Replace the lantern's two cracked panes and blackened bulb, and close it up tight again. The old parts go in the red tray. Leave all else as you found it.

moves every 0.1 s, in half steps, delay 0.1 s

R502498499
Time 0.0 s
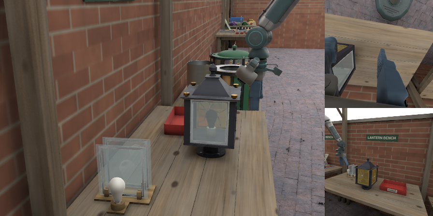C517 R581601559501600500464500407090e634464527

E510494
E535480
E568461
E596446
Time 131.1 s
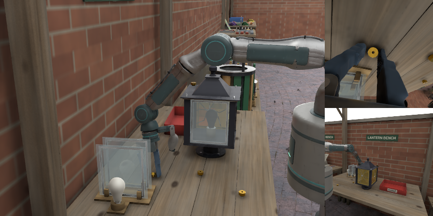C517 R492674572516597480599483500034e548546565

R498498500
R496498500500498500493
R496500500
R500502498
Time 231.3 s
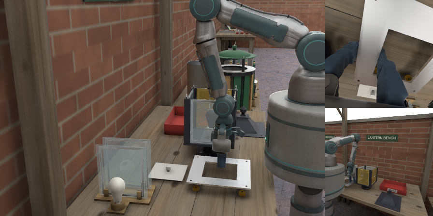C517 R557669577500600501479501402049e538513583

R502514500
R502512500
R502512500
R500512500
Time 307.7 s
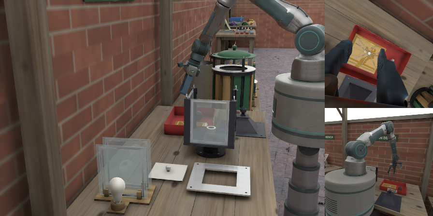C517 R521625716466594500498500600064e591488684

R440478388500482486500
R439474388501482486500
R442474390501482486500
R444474388502482486500
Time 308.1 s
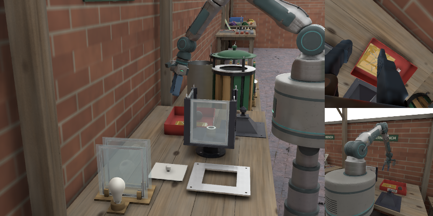C517 R510621697475597497487499599064e585488674

R447472388500480486500
R446470388501480486500
R447468389504478484500
R451466390504478485500
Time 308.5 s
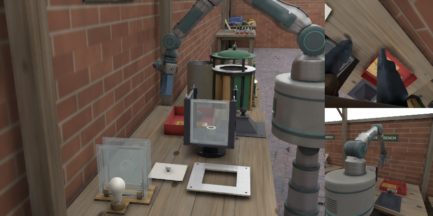C517 R497615672487599496472500596064e577491657

R453464389505480485500
R454460390505482487500
R460458400504484491500
R465456413501490494500
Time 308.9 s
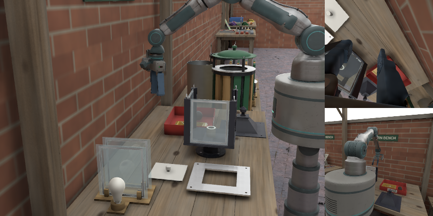C517 R488609652497600499460499592064e573496647

R477460441499494497500
R488466465
R497478488
hold
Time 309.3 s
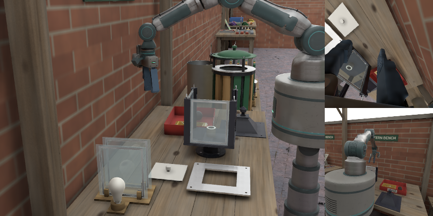C517 R482601638500600500455500589064e571499640

hold
R502498501500500500500
hold
R504498500
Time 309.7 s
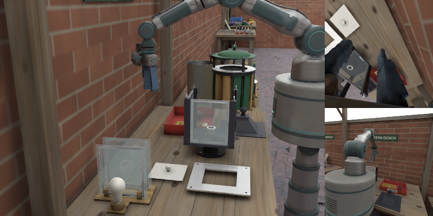C517 R482601638500600500455500589064e571500640

B500502500
B498508500
B496518500
B495528500
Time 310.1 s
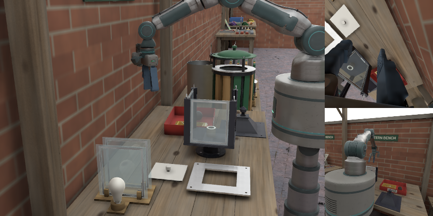C517 R482601636500600500455500589064e570500637

B493538500
B491546500
B490553500
B489560500
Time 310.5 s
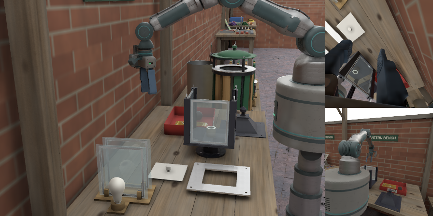C517 R479601620500600500455500589064e567499619

B488565500
B487570500
B486572500
B486573500
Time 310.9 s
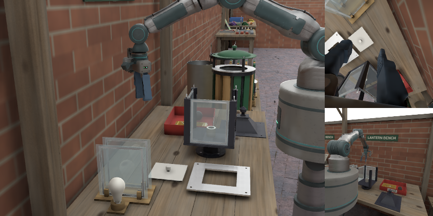C517 R474601593500600500455500589064e563500591

B486573500
B486572500
B487569500
B488564500
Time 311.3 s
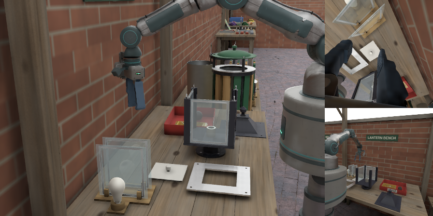C517 R469601564500600500455500589064e558500562

B489558500
B490551500
B491544500
B493536500
